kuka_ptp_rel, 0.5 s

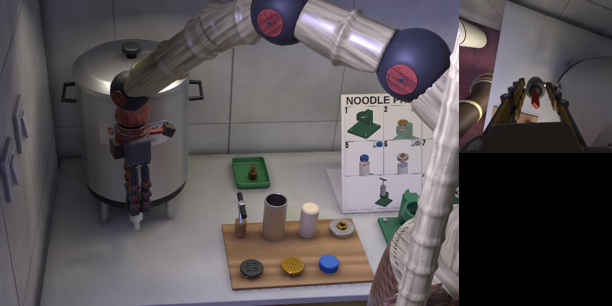R joints -39 56 16 62 0 46 -57, 614 466 162, 0 0 -100, 100 9 0, 49. Torso joints 411. Camera -655 765 1199, 76 -31 -57, -35 -93 4

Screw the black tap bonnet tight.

PTP_REL {A1 0.15, A2 0.14, A3 -0.05, A4 -0.17, A5 0.63, A6 0.02, A7 -0.56}
GRIP(30.5)
